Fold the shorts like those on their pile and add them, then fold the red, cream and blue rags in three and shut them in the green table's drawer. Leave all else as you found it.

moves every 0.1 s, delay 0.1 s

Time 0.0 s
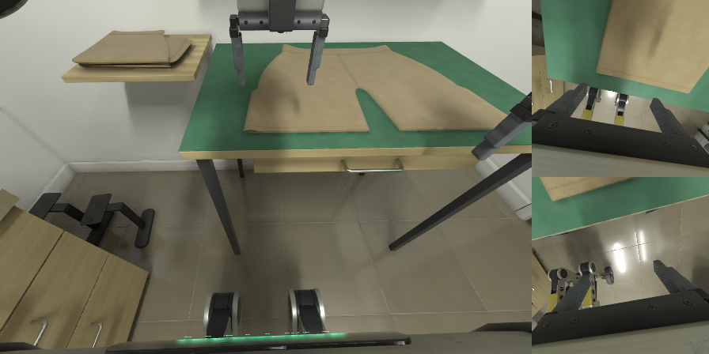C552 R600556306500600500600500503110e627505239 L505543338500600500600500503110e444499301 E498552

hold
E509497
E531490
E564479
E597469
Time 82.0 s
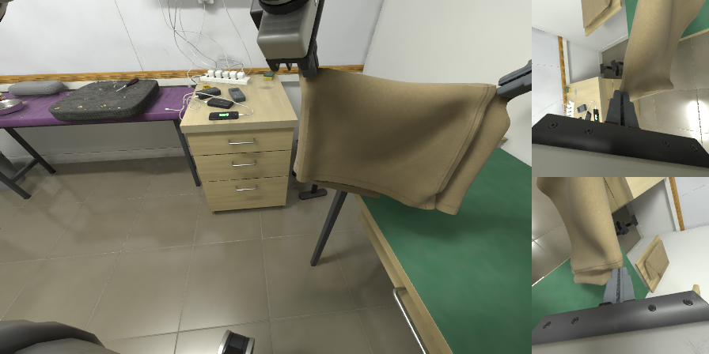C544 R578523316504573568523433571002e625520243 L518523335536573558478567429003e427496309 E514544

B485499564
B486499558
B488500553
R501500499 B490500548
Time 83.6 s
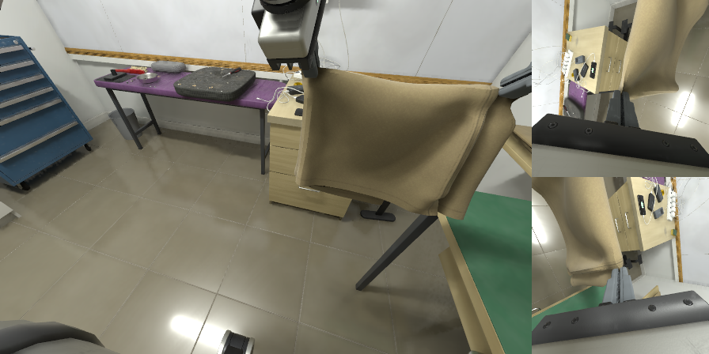C544 R578523316504573568523433571002e626520242 L519523335537573558477567430003e428495308 E514544

B543500501
L500500501 B549500501
B554500501
B558500501
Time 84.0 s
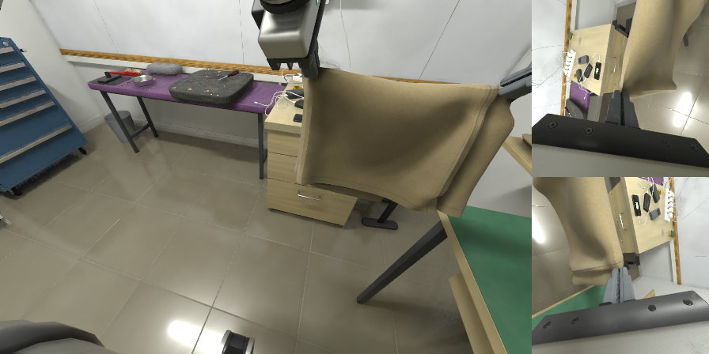C544 R578523316504573568523433571002e626520242 L519523335537573558477567430003e428495308 E514544

B563500501
B567500501
B570500501
B571500501
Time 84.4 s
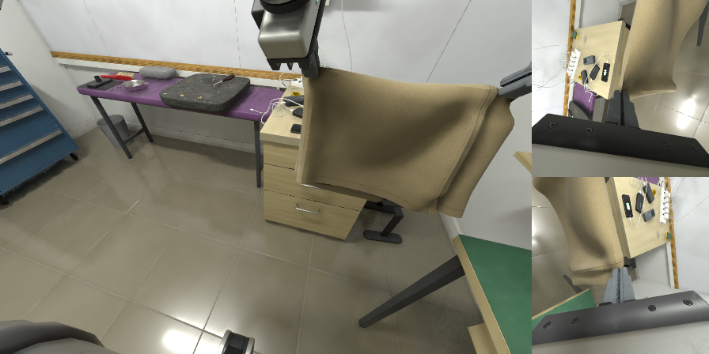C544 R578523316504573568523433571002e626520242 L519523335537573558477567430003e428495308 E514544

B573500501
B574500501
B574500501
B573500501
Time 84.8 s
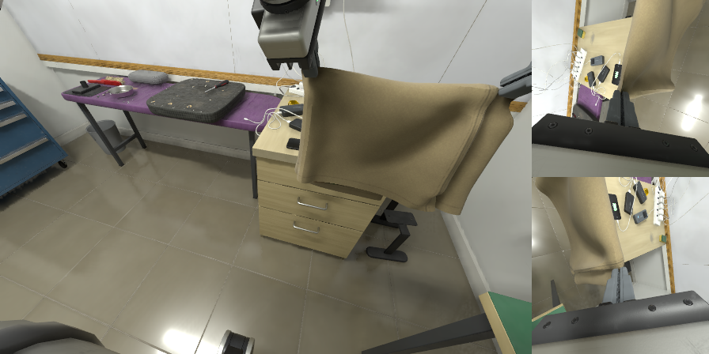C544 R578523316504573568523433571002e626520242 L519523335537573558477567430003e428495308 E514544

B571500501
B569500501
B566500501
B562500501
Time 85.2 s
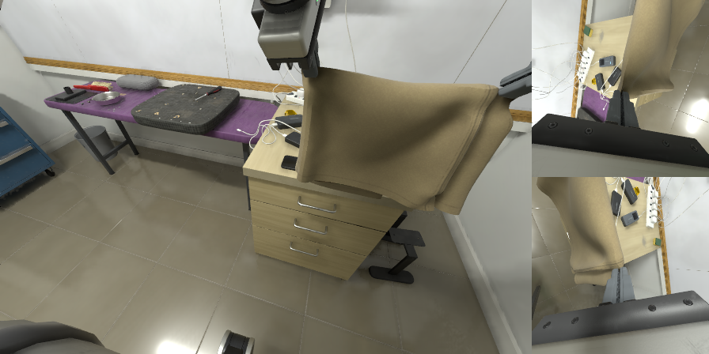C544 R578523316504573568523433571002e626520242 L519523335537573558477567429003e428495308 E514544

B558500501
B553500501
B548500501
B542500501
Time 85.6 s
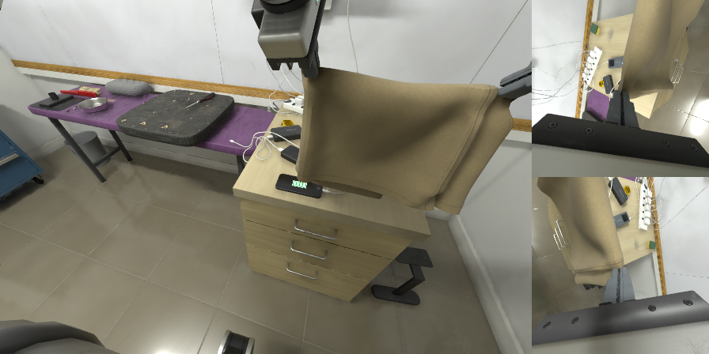C544 R578523316504573568523433571002e626520242 L519523335537573558477567429003e428495308 E514544

B535500501
B528500501
B522500500
B515500500
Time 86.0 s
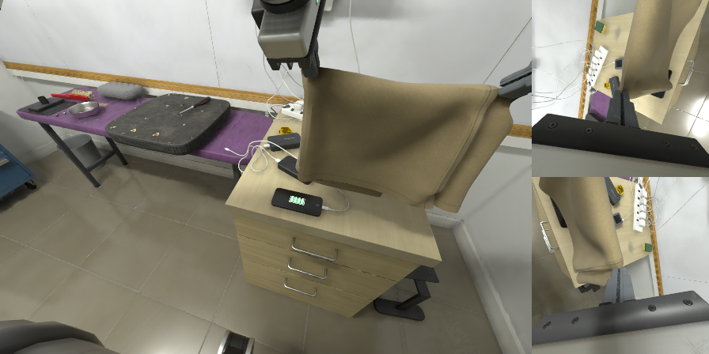C544 R578523316504574568523433571002e626520242 L519523335537573558477567429003e428495308 E514544

B507500500
B501500498
B500500492
B500500485
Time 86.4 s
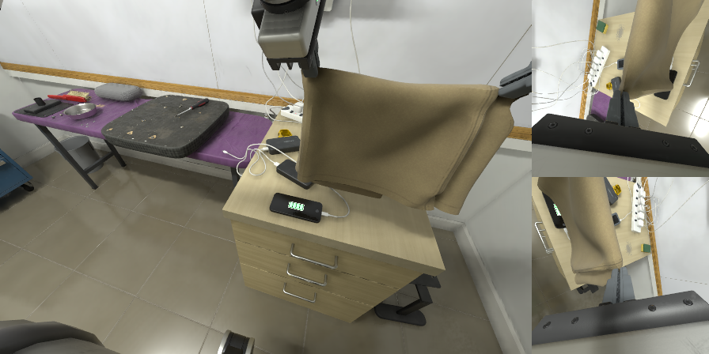C544 R578523316504573568523433571002e626520242 L519523335537573558477567429003e428495308 E514544

B501500478
R501499499 B502500471
R501499499 B502500464
L501500500 B502500457
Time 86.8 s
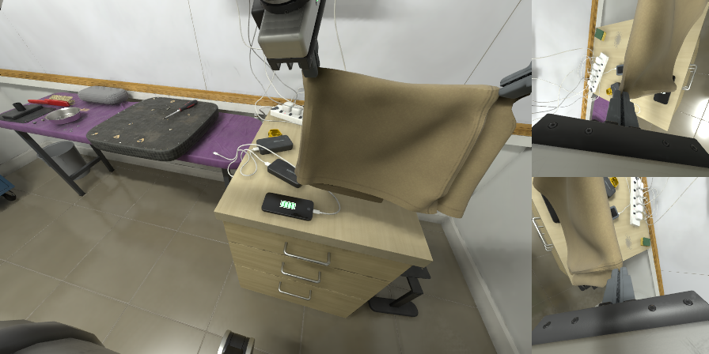C544 R578523316504573568523433571002e626520242 L519523335537573558477567430003e428495308 E514544

B502500451
B502500446
R501500500500501500500 B502500441
B502500435
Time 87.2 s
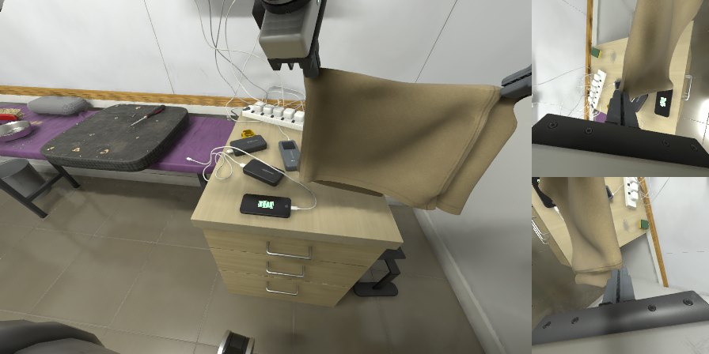C544 R578523316504573568523433571002e626520242 L519523335537573558477567429003e428495308 E514544

B502500430
R500499499 B502500426
B503500423
L501499500 B503500420
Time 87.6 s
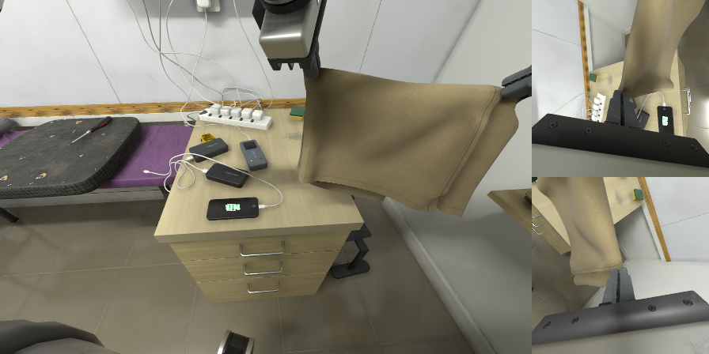C544 R578523316504573568523433571002e626520242 L519523335537573558477567429003e428495308 E514544

B503500417
R501500499 B503500416
B503500415
B503499414
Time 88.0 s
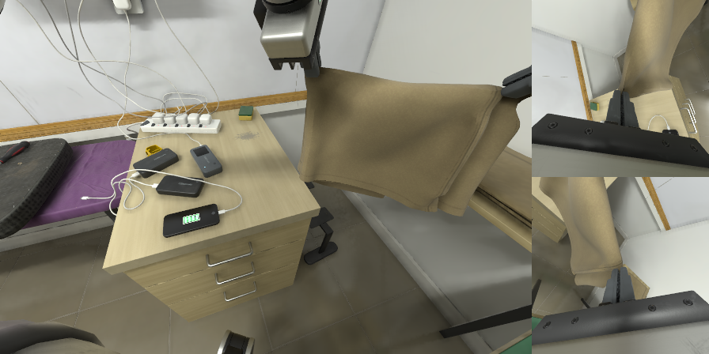C544 R579523316504573568523433571002e626520242 L519523335537573558477567429003e428495308 E514544

B503499413
B503500414
B502500415
B502500417
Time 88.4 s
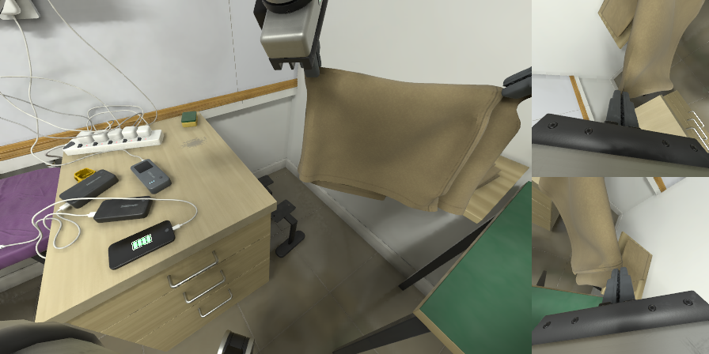C544 R579523316504573568523433571002e626520242 L519523335536573558477567429003e428495308 E514544

B503500420
B503500423
L499500500 B503500426
B502500430
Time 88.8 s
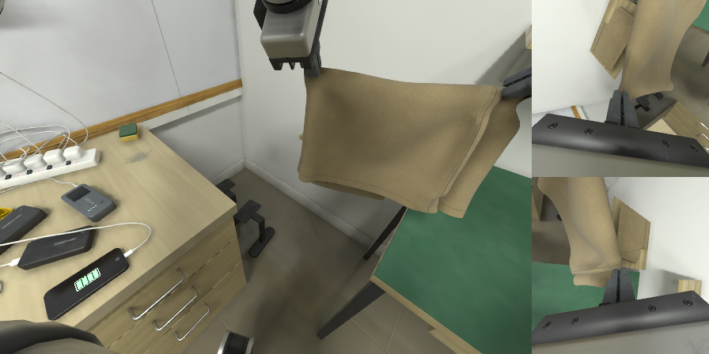C544 R579523316504573568523433571002e626520242 L519523335537573558477567429003e428495308 E514544

B502500435
B502499440
R499500501 B502499445
L499499500 B502500451
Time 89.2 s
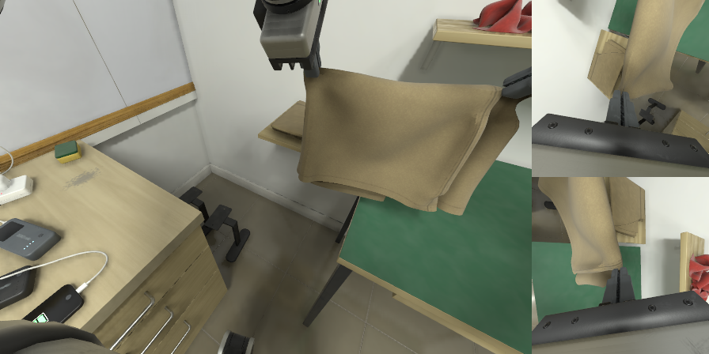C544 R579523316504573568523433571002e626520242 L519523335537573558477567429003e428495308 E514544

B502500457
L498499500500500500500 B501500464
B501500470
B501500477
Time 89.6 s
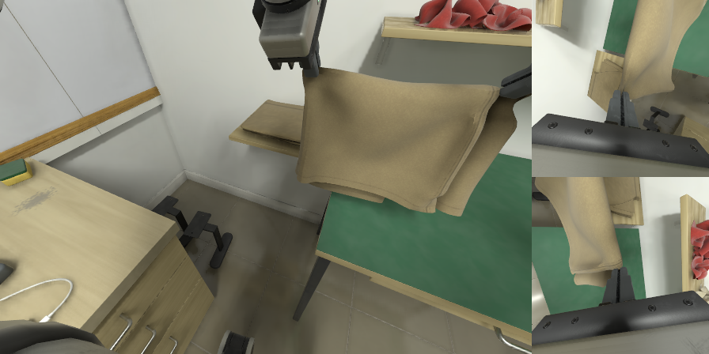C544 R578523316504573568523433571002e626520242 L519523335537573558477567429003e428495308 E514544

R499499500 L499500500 B501500485
L499500500 B500500492
R499499500
hold
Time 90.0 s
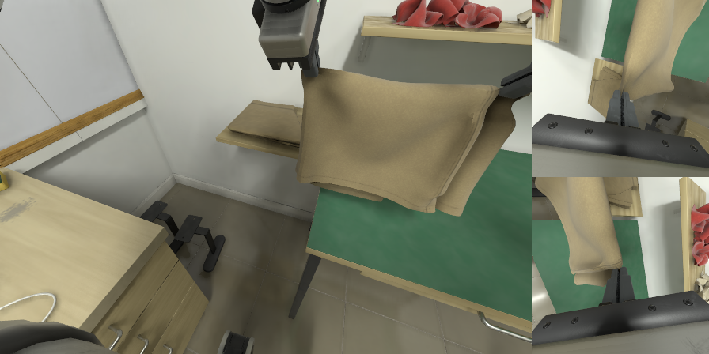C544 R578523316504573568523433571002e625520242 L519523335536573558477567429003e428495308 E514544

hold
hold
hold
hold
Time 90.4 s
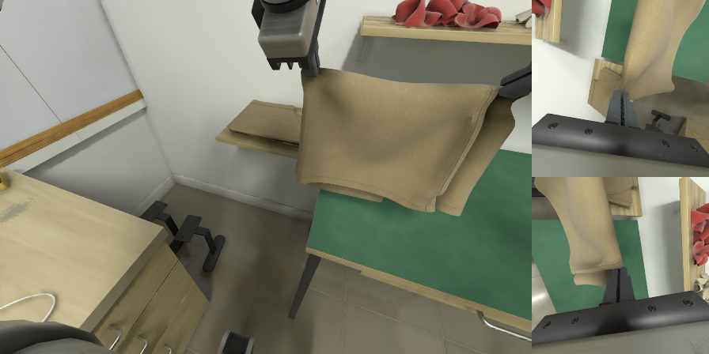C544 R578523316504573568523433571002e625520242 L519523335536573558477567429003e428495308 E514544

hold
hold
hold
hold
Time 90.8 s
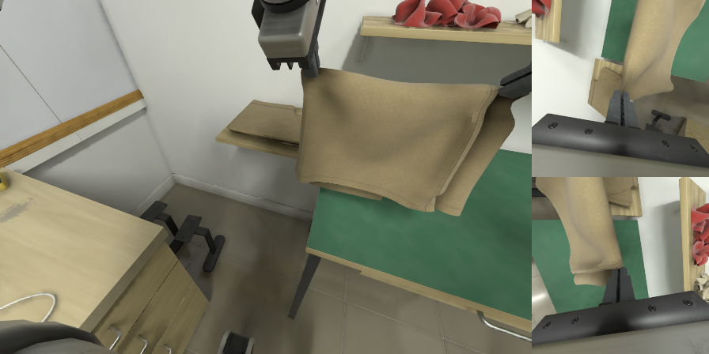C544 R578523316504573568523433571002e625520242 L519523335536573558477567429003e428495308 E514544

hold
hold
hold
hold
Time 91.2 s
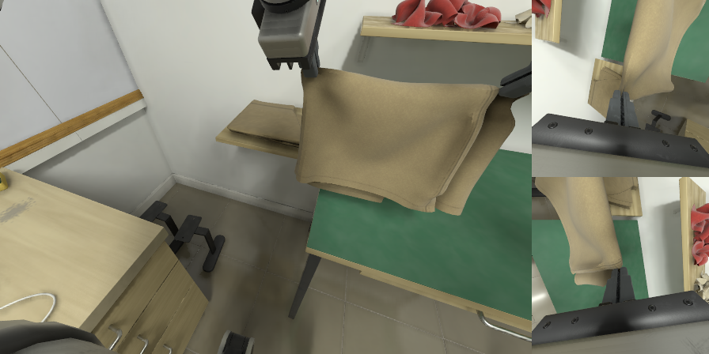C544 R578523316504573568523433571002e625520242 L519523335536573558477567429003e428495308 E514544

hold
B501500500
B503500500
L500500500 B505500500
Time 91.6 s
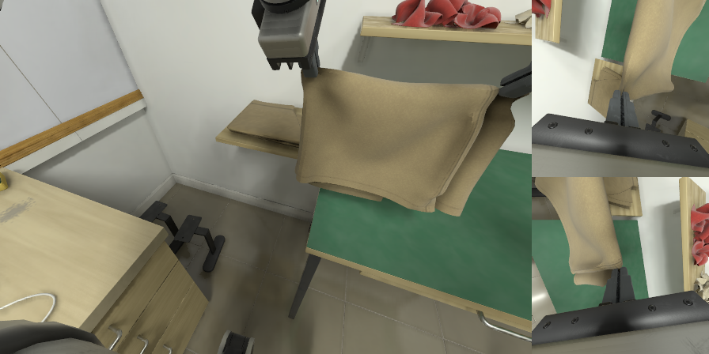C544 R578523316504573568523433571002e625520242 L519523335537573558477567429003e428495308 E514544

B506500500
B506500500
B507500500
B509500500
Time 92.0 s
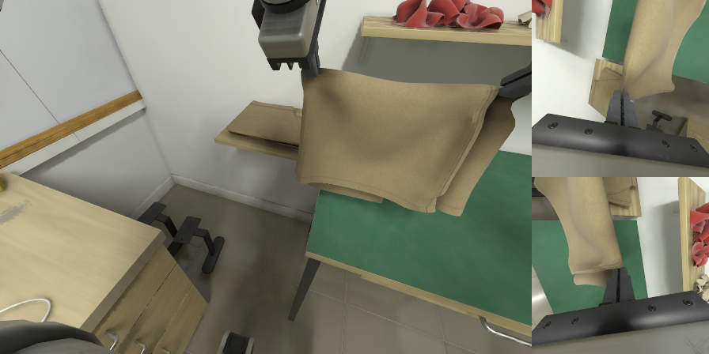C544 R578523316504573568523433571002e625520242 L519523335536573558477567429003e428495308 E514544

B510500500
B510500500
B510500500
B510500500
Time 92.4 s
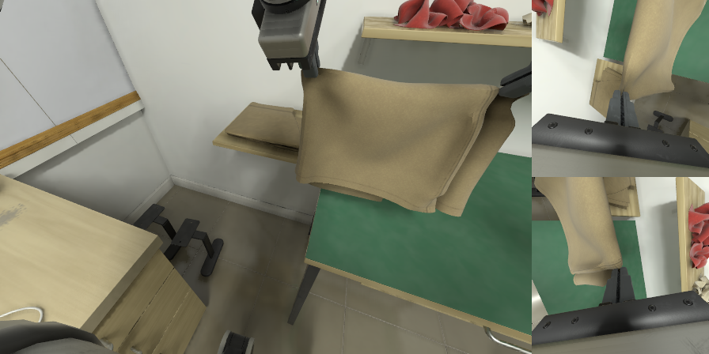C544 R578523316504573568523433571002e625520242 L519523335536573558477567429003e428495308 E514544

B511500500
B511500501
B510500501
B509500500
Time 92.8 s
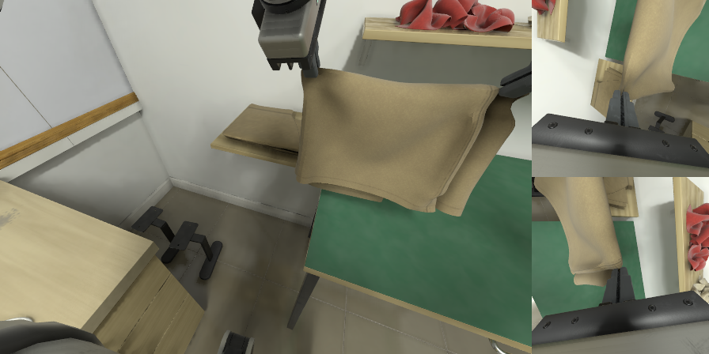C544 R578523316504573568523433571002e625520242 L519523335536573558477567429003e428495308 E514544

B509500499
B508500500
B507500500
B506500500
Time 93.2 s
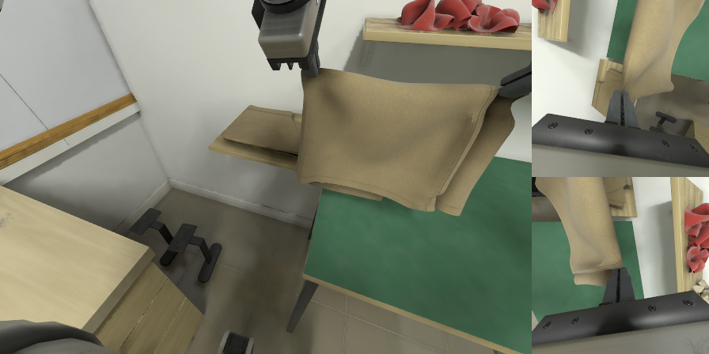C544 R578523316504573568523433571002e625520242 L519523335536573558477567429003e428495308 E514544

B505500500
B504500500
hold
hold
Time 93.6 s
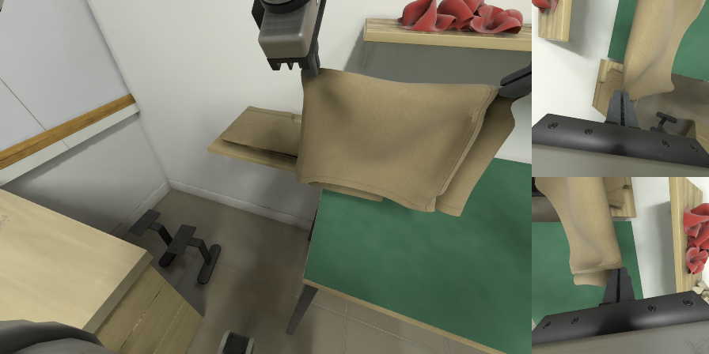C544 R578523316504573568523433571002e625520242 L519523335536573558477567429003e428495308 E514544

hold
hold
L500500500
hold
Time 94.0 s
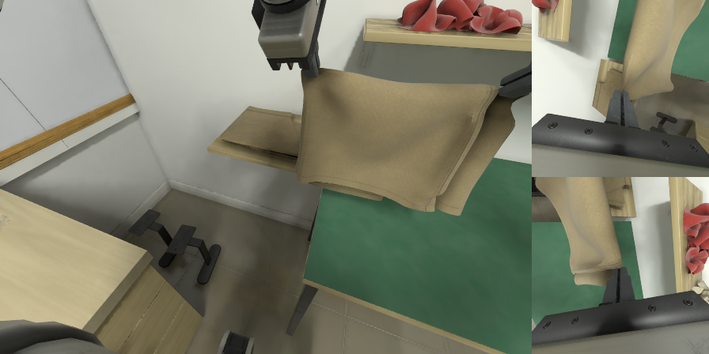C544 R578523316504573568523433571002e625520242 L519523335536573558477567429003e428495308 E514544

hold
hold
hold
hold
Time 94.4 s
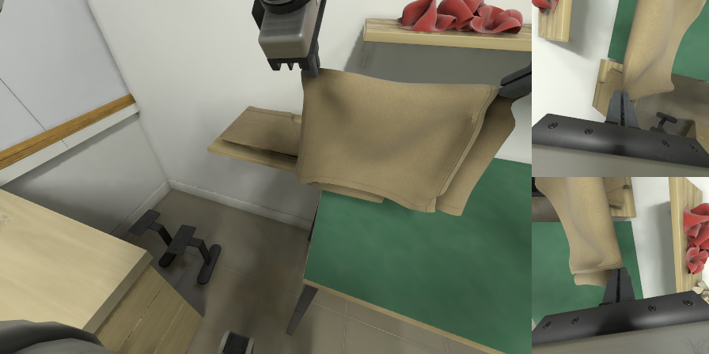C544 R578523316504573568523433571002e625520242 L519523335536573558477567429003e428495308 E514544

hold
hold
hold
hold
hold
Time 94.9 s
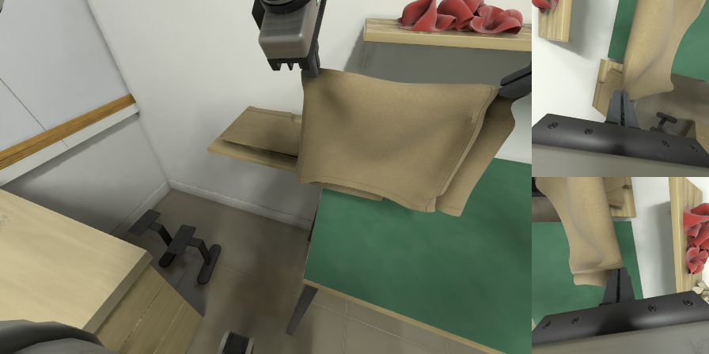C544 R578523316504573568523433571002e625520242 L519523335536573558477567429003e428495308 E514544

hold
hold
hold
hold
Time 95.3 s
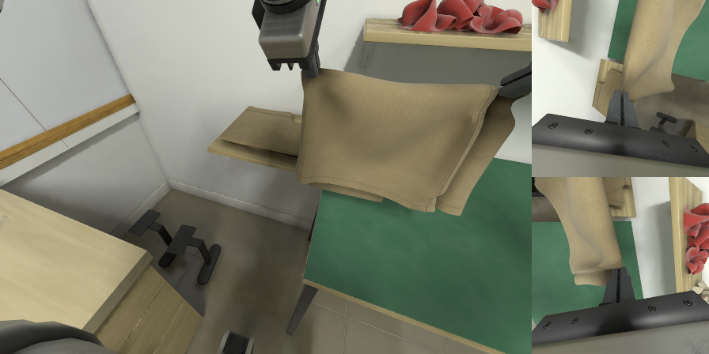C544 R578523316504573568523433571002e625520242 L519523335536573558477567429003e428495308 E514544

R496499502501500500500 L496499502501500500500
R492498506503501500500 L492499506502500500500
R486497511504501501500 L485498511503499500500
R482497515506501501500 L481497514505499500500
R479497517507501501500 L478496517506499499500
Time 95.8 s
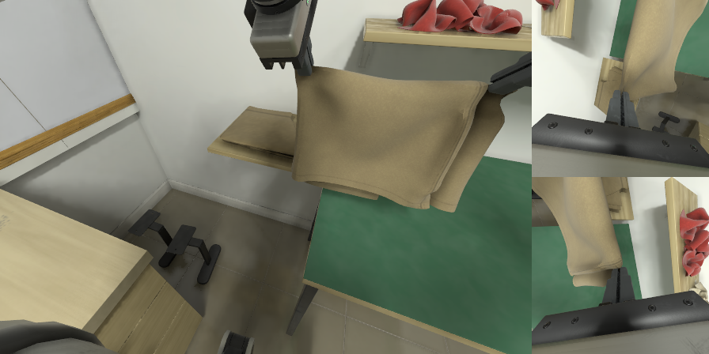C544 R575522318504571570524431568002e624519246 L516523337536572559477569431003e425496308 E514544

R477496518508501501500 L476496519506499499500
R477496520508501501500 L475496520506499500500
R477496520508502501500 L476496520506499500500
R478497520508502501500 L477496520506498499500
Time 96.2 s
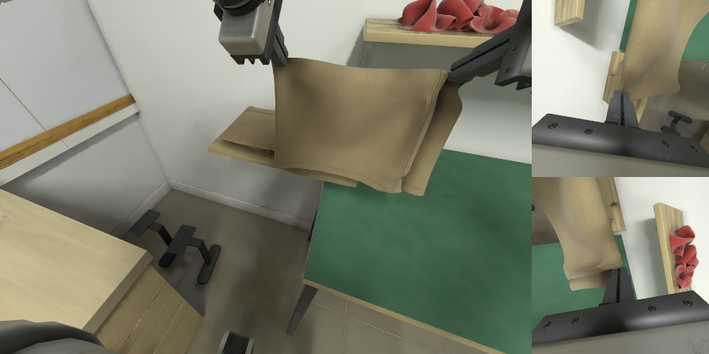C544 R566521326504564577526425560002e620519254 L506521345536566566479575437003e416500306 E514544

R478497520508501501500 L477497521507498499500e481508492
R479497520507501501500 L478497521507499500500e482508492
R479497521507501501500 L479497521506499500500e484509493
R479497521508501501500 L478498521506499499500e485510493
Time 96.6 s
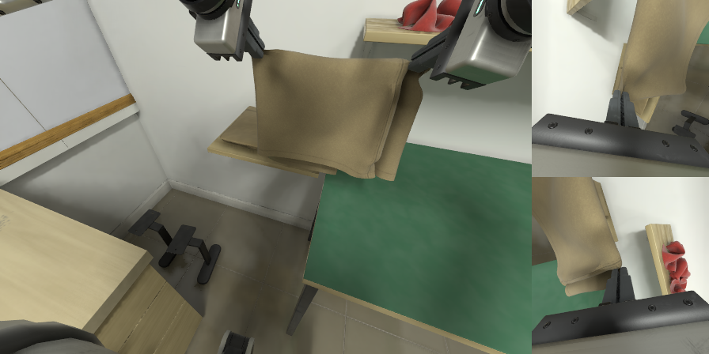C544 R556520335505555583529419552002e614518264 L496520354536559572481580444003e407504303 E514544

R479498521509502502500 L479498522507499499500e485511493
R479498521509503502500 L479497521507498498500e486511493
R480497521510503503500 L480498522507497498500e488510494
R480497521511503503500 L480498523508496497500e489510494
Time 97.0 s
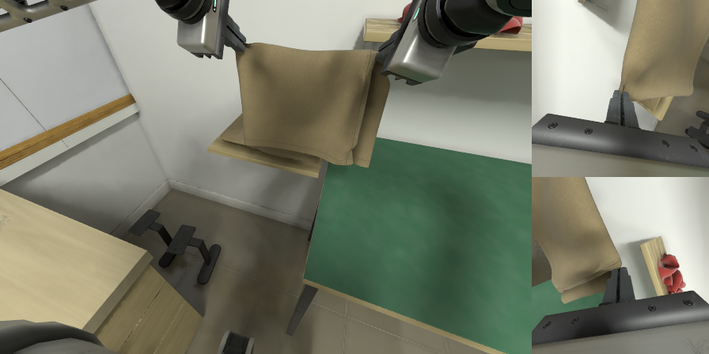C544 R547519344507545589532414541002e607519272 L487519363535552578483585451003e401509300 E514544

R481498522512503504500 L481498523508496496500e489510494
R481499523512504504500 L481499524508497496500
R482498523511504504500 L481499524508497497500
R482499523511504504500 L481499525508496497500
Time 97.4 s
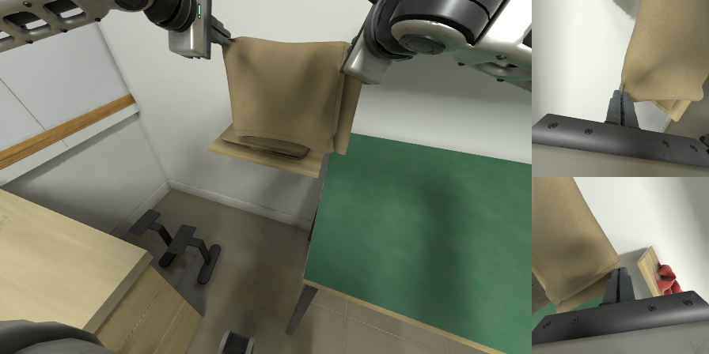C544 R539518354509531595538411525002e599521279 L479519373533541585490591460003e397513298 E514544

R483500523512504504500 L482499525508496496500
R483500523512504503500 L483500525508497496500
R483500523511503503500e478506512 L483500525508497496500
R484500522511503503500e477504511 L484499524508496497500
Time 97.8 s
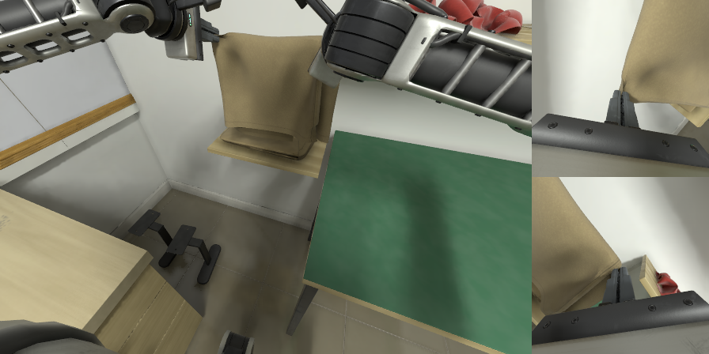C544 R531518364513516598544411508002e590525285 L472519384531530590496595470003e395517297 E514544

R487499520510503503500 L486500522507497497500
R490500515507503503500 L490500517506498497500
R494500510505502502500 L493499511504498498500
R498500505 L496499505
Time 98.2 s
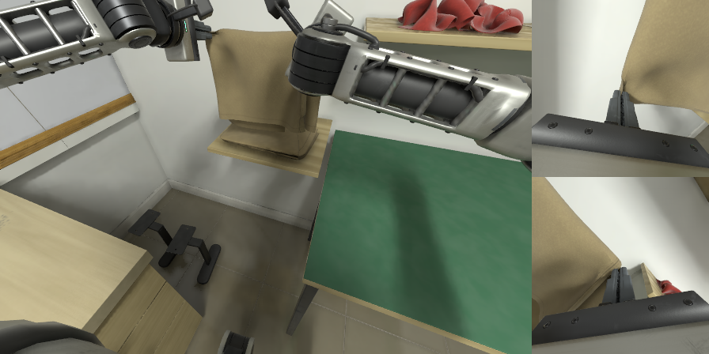C544 R525518372517503599548412495002e581527289 L466518393529520594501598479003e395520297 E514544

hold
hold
hold
hold
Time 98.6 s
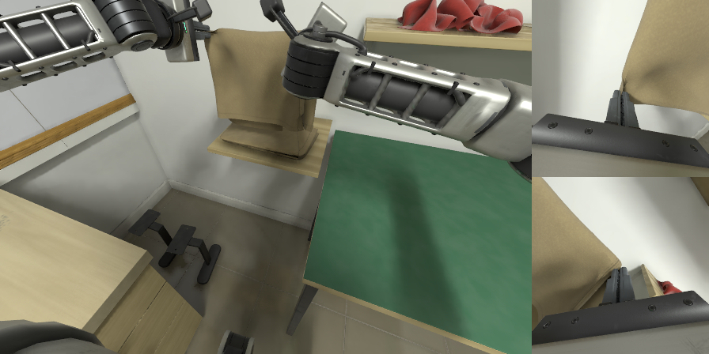C544 R524518374517501598548413493002e579527290 L465518394528518594502598480003e395521297 E514544

hold
hold
hold
hold
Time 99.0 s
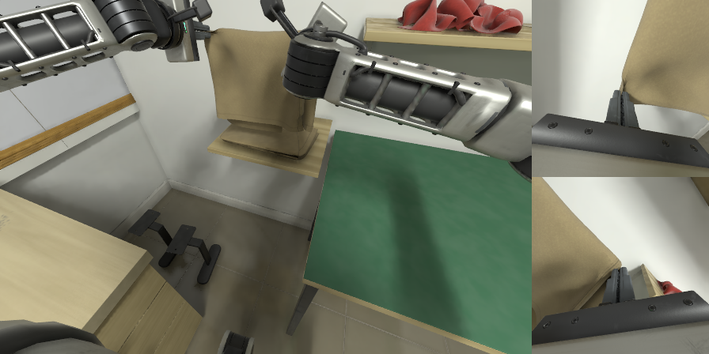C544 R524518374517501598548413493002e580527290 L465518394528518594502598480003e395521297 E514544

hold
hold
hold
hold
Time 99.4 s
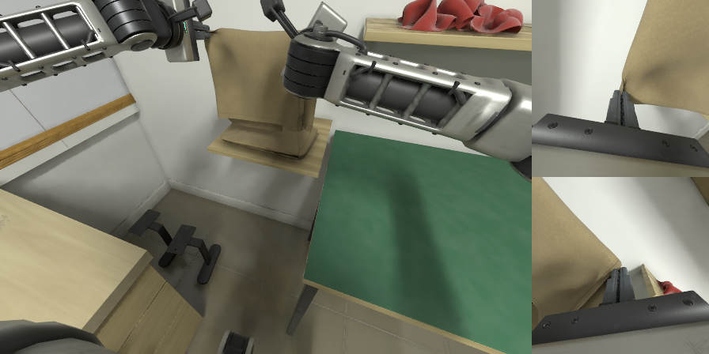C544 R524518374517501598548413493002e580527290 L465518394528518594502598480003e395521297 E514544

hold
hold
hold
hold
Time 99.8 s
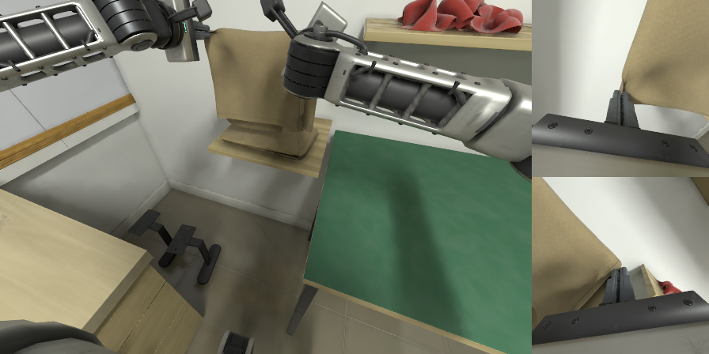C544 R524518374517501598548413493002e580527290 L465518394528518594502598480003e395521297 E514544

hold
hold
hold
hold
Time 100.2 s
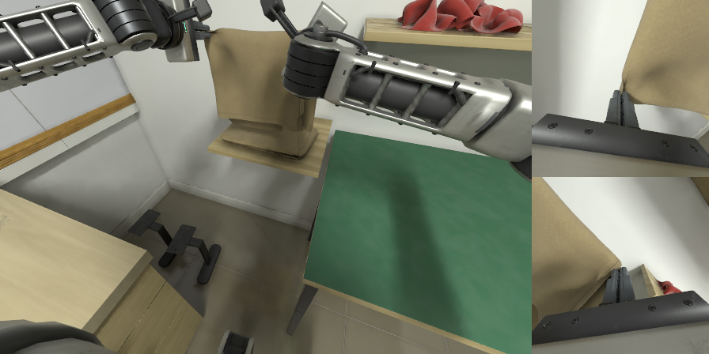C544 R524518374517501598548413493002e580527290 L465518394528518594502598480003e395521297 E514544

hold
hold
hold
hold
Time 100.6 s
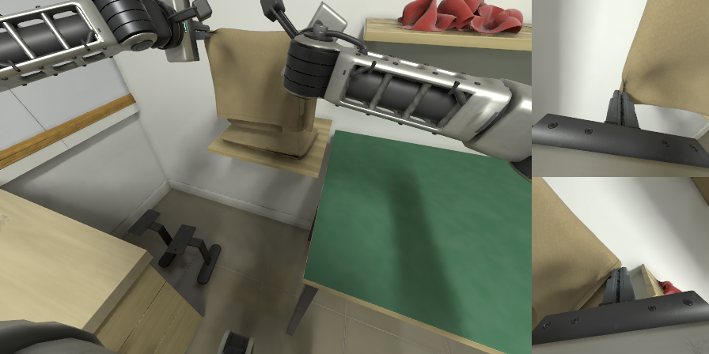C544 R524518374517501598548413493002e580527290 L465518394528518594502598480003e395521297 E514544

hold
hold
hold
hold
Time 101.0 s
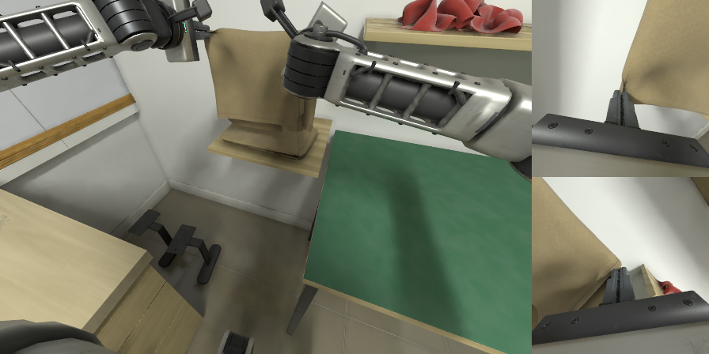C544 R524518374517501598548413493002e580527290 L465518394528518594502598480003e395521297 E514544

hold
hold
hold
hold
hold
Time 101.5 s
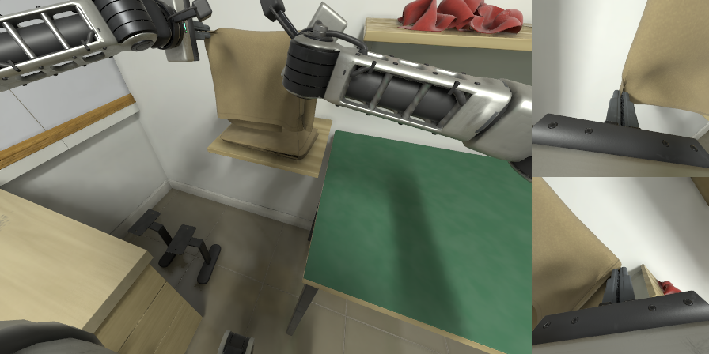C544 R524518374517501598548413493002e580527290 L465518394528518594502598480003e395521297 E514544

hold
hold
R511499531 L511499531
R522498561501501501500 L522499562e544491535
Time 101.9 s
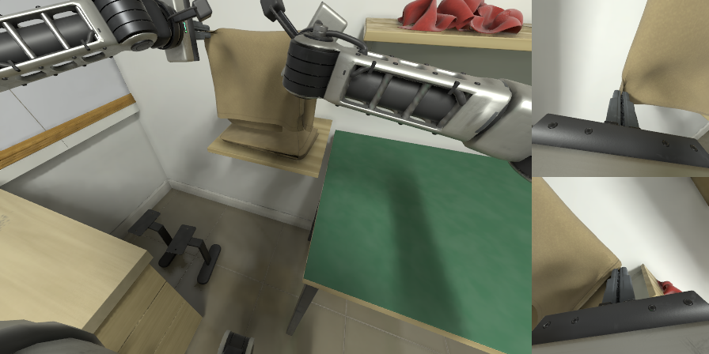C544 R524518375517501599548413493002e580527290 L465518395528518594502598480003e395521298 E514544

R527501567 L525502568e552490536
R521501553 L519501554
R517499544 L515499545
R516506541500500499500 L515507541
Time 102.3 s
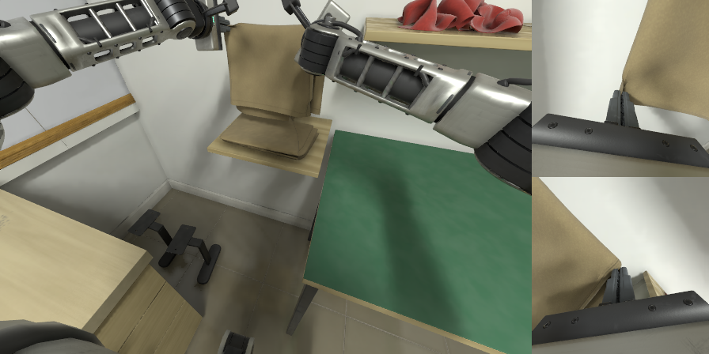C544 R533518400518501598549413492002e572528292 L474518421528518594502598480003e414518311 E514544

R510542526499499496500e483515503 L509542526501499501500e527503510
R502577505496499493500e500532499 L501577505e499545505
R495586485493498491500e514536497 L494586485499501502500e477563497
R489574473490498490500 L487577473498500503500e470554489
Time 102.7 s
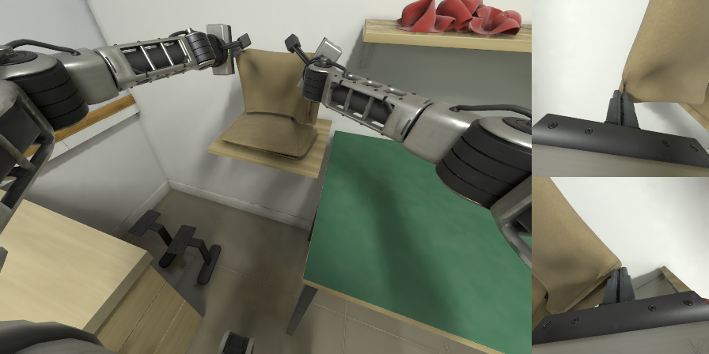C544 R536540408517504598543410496002e565534293 L477540429527519594501598480003e425524316 E514544

R487559464489498489500 L487557463498500504500e467532483
R487550461489498489500 L486549461497500504500e468522481
R487542464489499490500 L487542463496500504500e472517481
R488535467489499490500 L488536467496500504500
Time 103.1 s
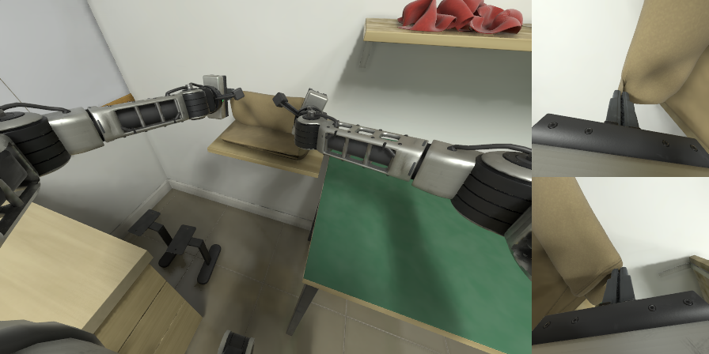C544 R531564393515516598528405511002e574544290 L472564414526524593496597476003e411541310 E514544

R490529472490499491500 L490529472496500504500
R492523477491500493500 L492524477496501504500
R494518483492500495500 L494519482496501503500
R495513487493500496500 L496514486497500502500
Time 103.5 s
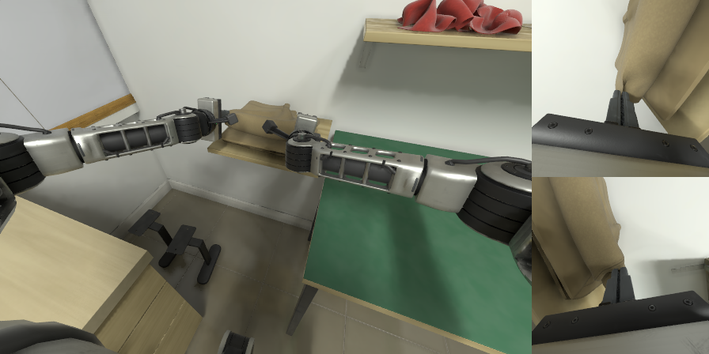C544 R527576381517527595517405525002e576547289 L468575403525530592491595471003e403545303 E514544

R498507493 L498508492
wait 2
R500500500
hold
R499501498 L500501499
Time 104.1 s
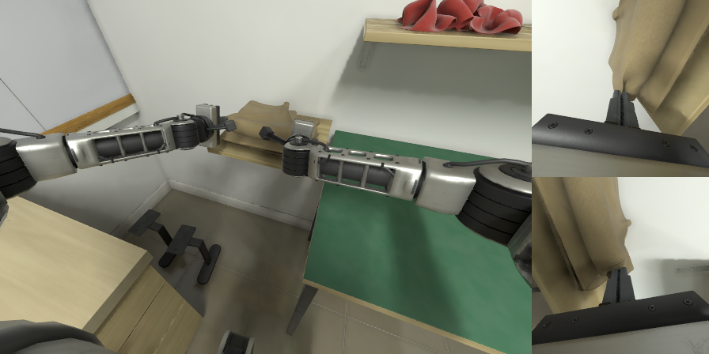C544 R526578379517531593514405529002e576547289 L467578400525532591490595469003e401546302 E514544

R499502496500500499500 L499502497501501500500
R499503494501500499500 L498504494
R498504492502500498500 L497505491502502499500
R497506490502500498500 L496505490502502499500
